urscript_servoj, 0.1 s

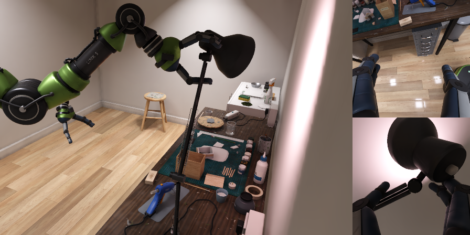R joints 10 48 87 -11 -91 10, 848 -410 1457, 90 -42 -9, 9 -3 100, 87, tips 0 -55 145, 12 53 146, -12 45 147. L joints 27 8 77 39 -109 -7, 530 278 946, 55 -44 -71, -78 -57 -25, 126, tips 0 75 145, 12 -74 147, -12 -74 147. Torso joints 816. Camera 476 -1020 1601, 38 83 -41, 92 -39 6
servoj([0.1702, 0.8410, 1.5149, -0.1886, -1.5910, 0.1776]) # right
rq_move(80) # right
set_thumb([0.000, -0.055, 0.145]) # right
set_index([0.012, 0.053, 0.146]) # right
set_middle([-0.012, 0.045, 0.147]) # right
servoj([0.4794, 0.1367, 1.3467, 0.6772, -1.9107, -0.1236]) # left
rq_move(0) # left
set_thumb([0.000, 0.075, 0.145]) # left
set_index([0.012, -0.074, 0.147]) # left
set_middle([-0.012, -0.074, 0.147]) # left
set_torso([0.816])

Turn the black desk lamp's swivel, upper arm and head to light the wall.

servoj([0.1505, 0.8692, 1.4868, -0.2872, -1.6409, 0.0971]) # right
rq_move(109) # right
set_thumb([0.000, -0.046, 0.146]) # right
set_index([0.012, 0.046, 0.147]) # right
set_middle([-0.012, 0.047, 0.147]) # right
servoj([0.4809, 0.1351, 1.3484, 0.6771, -1.9111, -0.1252]) # left
